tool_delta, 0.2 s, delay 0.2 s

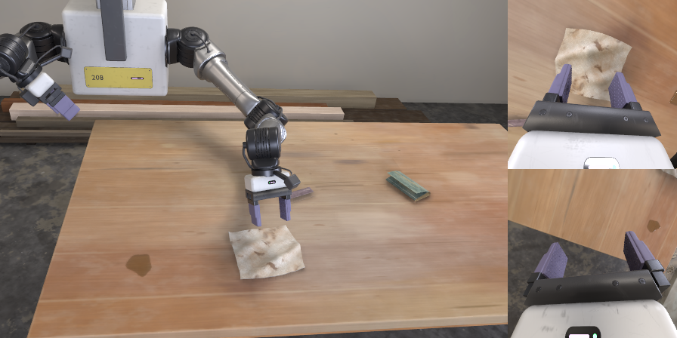R -421 576 1062, 58 80 14, 56 -27 -78, 94. L 94 720 866, 17 89 -43, -93 0 -36, 62. Camera 1584, 4 56 83, 100 -8 0

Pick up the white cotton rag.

R500500500 L490500533
